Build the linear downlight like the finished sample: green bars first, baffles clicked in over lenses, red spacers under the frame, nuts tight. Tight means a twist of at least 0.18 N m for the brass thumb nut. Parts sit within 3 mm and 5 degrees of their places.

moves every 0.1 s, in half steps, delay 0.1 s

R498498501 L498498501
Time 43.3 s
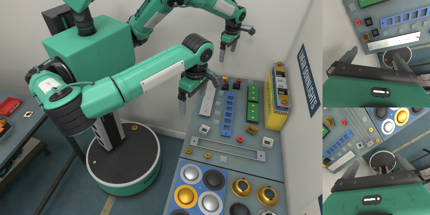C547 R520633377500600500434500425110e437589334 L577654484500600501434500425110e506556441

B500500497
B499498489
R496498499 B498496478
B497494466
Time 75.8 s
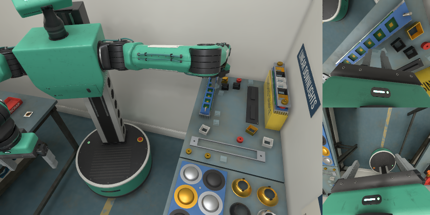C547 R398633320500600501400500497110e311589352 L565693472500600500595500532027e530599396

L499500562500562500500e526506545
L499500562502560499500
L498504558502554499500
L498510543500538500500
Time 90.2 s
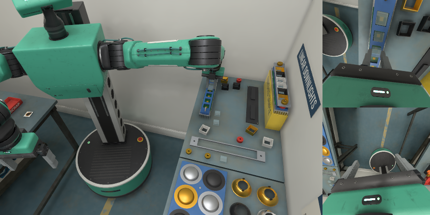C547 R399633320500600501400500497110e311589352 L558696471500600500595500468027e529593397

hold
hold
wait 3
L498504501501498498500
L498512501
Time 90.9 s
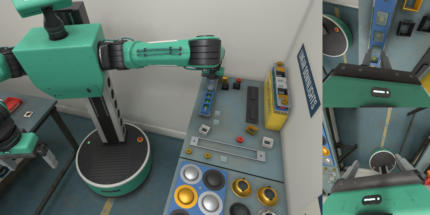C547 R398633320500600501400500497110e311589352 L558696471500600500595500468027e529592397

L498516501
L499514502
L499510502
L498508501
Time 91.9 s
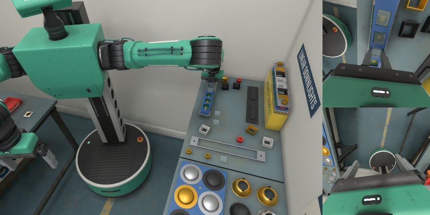C547 R398633320500600501400500497110e311589352 L558700471500600500595500469027e530594399

hold
hold
L499492502
L499480502
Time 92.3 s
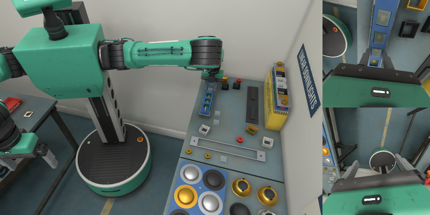C547 R398633320500600501400500497110e311589352 L558700471500600501595500469038e530594399

L500468485498500499503
L502458457498498499500
L504464428500496500500e450470448
L506478408500494500500e444478440
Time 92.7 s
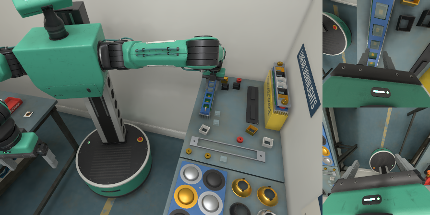C547 R399633320500600501400500497110e311589352 L558695467500600500595500469041e526591394

L506492400500494500500e443488440
L507498398500494500500
L507504402500494500500
L506508408498494499500
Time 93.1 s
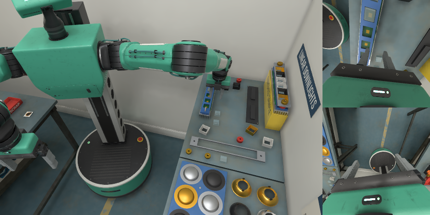C547 R399633320500600501400500497110e311589352 L560692444500600501596500474041e514588382

L504514428498496501500
L502518457
L502516480
hold
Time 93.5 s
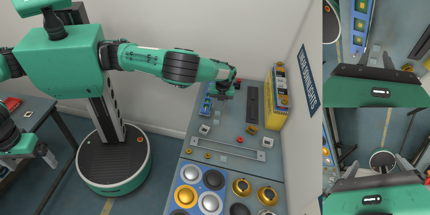C547 R398633320500600501400500497110e311589352 L561696431500600500597500476041e507590375

hold
hold
hold
hold
hold
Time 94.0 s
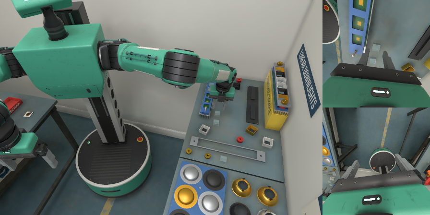C547 R398633320500600501400500497110e311589352 L562696430500600500597500476041e507590375

hold
L498508501
L498520501e508506502
L499534502
L499540502
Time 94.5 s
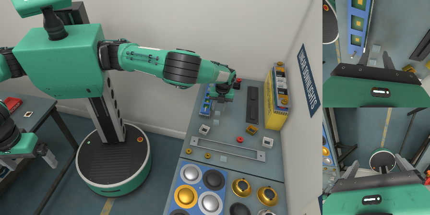C547 R398633320500600501400500497110e311589352 L561699430500600500597500476041e508591375

L499534504501502498500
L498520501
hold
L498500501
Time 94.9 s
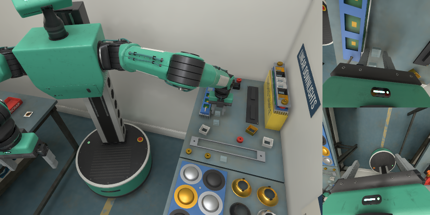C547 R399633320500600501400500497110e311589352 L562706430500600500597500475041e511594376

hold
hold
hold
L499496502500500500482
hold
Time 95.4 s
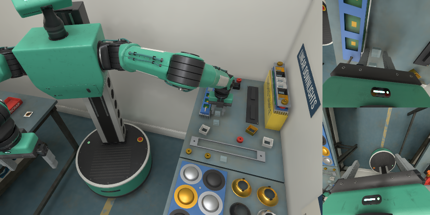C547 R399633320500600501400500497110e311589352 L562706430500600500597500475039e511594376

hold
L497498503
L497496503
L498484501
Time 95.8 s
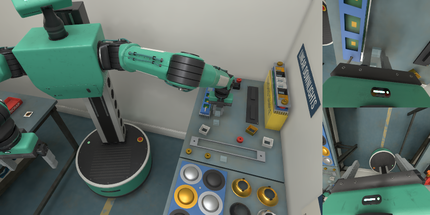C547 R399633320500600501400500497110e311589352 L562706430500600500597500475027e511594376

L496466505
L493444523
L489434547500502500500e495466511
L480448577500506500500
